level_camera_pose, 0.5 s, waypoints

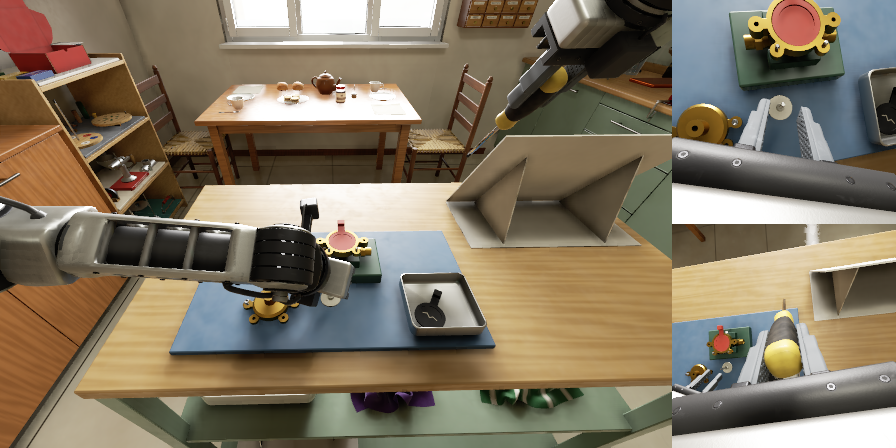R 257 105 384, -7 82 57, 99 0 12, 29. L -16 385 304, 18 83 53, 95 0 -32, 32. Base. Head -6 40. Camera 477, 0 65 76, 100 0 0
R564526346493582557599500512029 L496596326518583553595500468032 B500500500 E500500

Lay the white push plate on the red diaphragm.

R564526346493582557599500512019 L497607329
